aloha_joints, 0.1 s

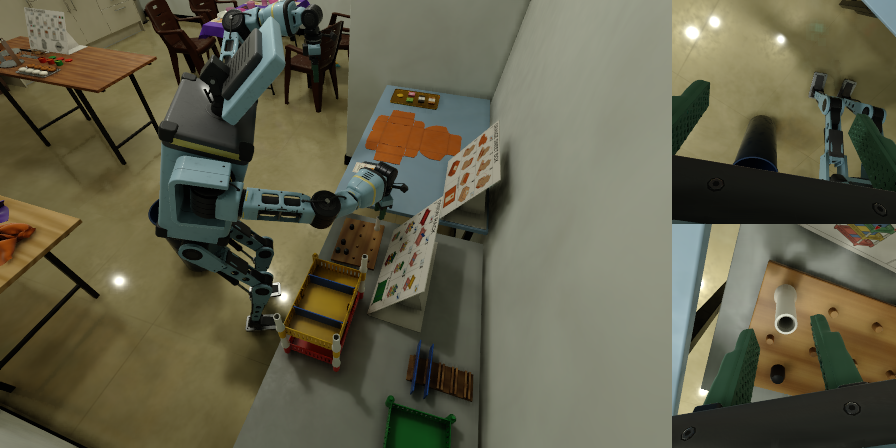R joints 96 5 -77 48 -111 86 -147, 622 -69 115, 0 0 -100, 16 -99 0, 42. L joints 13 125 25 97 126 -96 20, 412 434 483, 0 0 -100, 0 -100 0, 110. Torso joints 434. Base. Camera 334 -939 1070, 8 65 -75, 99 -12 0
[0.228, 2.181, 0.441, 1.699, 2.196, -1.675, 0.357, 1.00, 1.673, 0.088, -1.346, 0.843, -1.931, 1.508, -2.567, 0.38, 0.434, 0.000, 0.000, 0.000]

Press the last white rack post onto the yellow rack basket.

[0.228, 2.181, 0.441, 1.699, 2.196, -1.675, 0.357, 1.00, 1.672, 0.091, -1.346, 0.847, -1.932, 1.507, -2.566, 0.38, 0.434, 0.000, 0.000, 0.000]
